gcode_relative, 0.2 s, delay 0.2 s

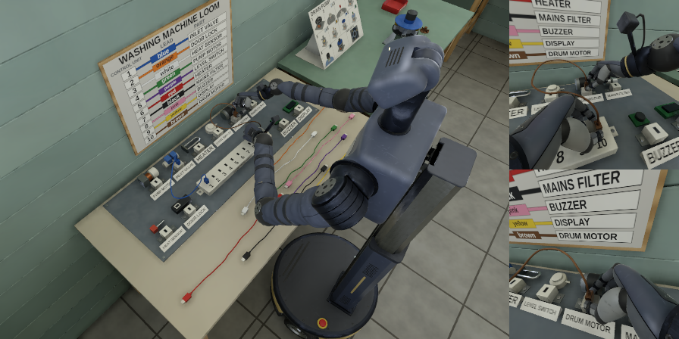R 698 -223 51, 12 66 -74, 99 -14 4, 6, tips 17 32 124, 17 61 126, 7 45 63, -10 43 56, -22 42 51. L 544 -186 53, -1 -63 -78, -99 9 -6, 3, tips 17 -35 124, 16 -62 125, 6 -44 66, -10 -42 58, -22 -41 53. Base. Camera 20 695 1194, 31 -50 -81, -83 -56 3

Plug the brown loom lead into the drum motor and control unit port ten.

T1 G91 G1 X0.3 Y-0.6 Z1.2 A0.0 B0.0 C0.0 S15.6
T1 M100 (thumb) -1.0 -4.6 -0.1
T1 M100 (index) -1.0 4.4 -1.0
T1 M100 (middle) 0.0 -1.0 4.2
T1 M100 (ring) 0.1 -2.2 2.8
T1 M100 (little) 0.1 -2.0 2.0
T2 G91 G1 X0.0 Y0.3 Z1.0 A-0.1 B-0.2 C0.0 S17.7
T2 M100 (middle) 0.0 0.2 1.2
T2 M100 (ring) 0.0 0.2 1.0
T2 M100 (little) -0.2 0.1 1.3
